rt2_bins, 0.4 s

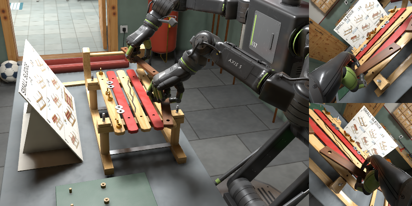R 511 -158 190, 0 -1 -100, 96 26 0, 12, tips 18 28 107, 18 65 108, 7 45 62, -10 42 56, -22 42 51. L 506 164 191, 0 0 -100, -97 25 0, 12, tips 18 -28 107, 18 -64 108, 6 -45 63, -10 -42 56, -22 -42 51. Base. Camera 791 1019 703, -25 -83 -49, -96 26 4

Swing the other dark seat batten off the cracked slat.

0 119 125 115 128 127 82 255 128 128 128 128 128 128 128 128 128 128 128 128 128 128 128 119 131 115 129 127 174 255 128 128 128 128 128 128 128 128 128 128 128 128 128 128 128 128 128 128
